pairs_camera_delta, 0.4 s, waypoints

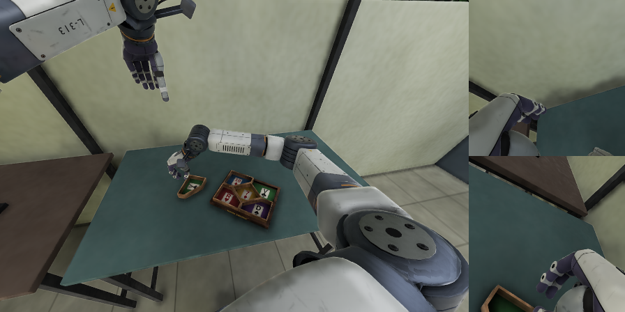R -218 84 652, 1 76 65, -97 -15 19, 16, tips 15 32 124, 24 63 126, 7 63 125, -10 41 66, -21 40 59. L -210 -185 439, 0 75 66, 54 56 -63, 96, tips 15 12 123, 21 -106 124, 4 -106 125, -13 -107 122, -28 -104 102. Base. Camera 562, 0 -75 -66

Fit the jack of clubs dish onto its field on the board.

R: position x=+1 y=+31 z=+27 rotation rx=+0.6 ry=+0.3 rz=-0.4 grip=+1 thumb thumb_x=+0 thumb_y=-1 thumb_z=+0 index index_x=+0 index_y=+0 index_z=+0 middle middle_x=+0 middle_y=+0 middle_z=+0 ring ring_x=+0 ring_y=+0 ring_z=-1 little little_x=+0 little_y=+0 little_z=+0 | L: position x=+0 y=+0 z=+0
